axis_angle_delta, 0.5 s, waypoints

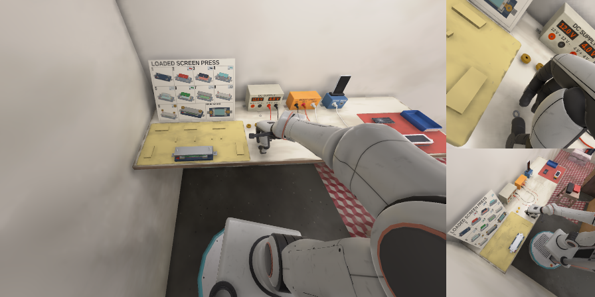R 523 78 13, 1 0 -100, 97 23 1, 10, tips 24 44 154, 25 89 156, 9 62 106, -14 57 94, -31 56 85. Base. Camera 15 171 588, 62 12 -78, 18 -98 0

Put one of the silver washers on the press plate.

position: 0.7 0.2 -0.8; rotation: -0.20 -0.97 -0.16 0.1; gripper: 1.0; thumb: 0.0 0.1 0.0; index: 0.0 0.0 0.0; middle: 0.0 0.0 0.0; ring: 0.0 0.0 0.0; little: 0.1 0.0 -0.1
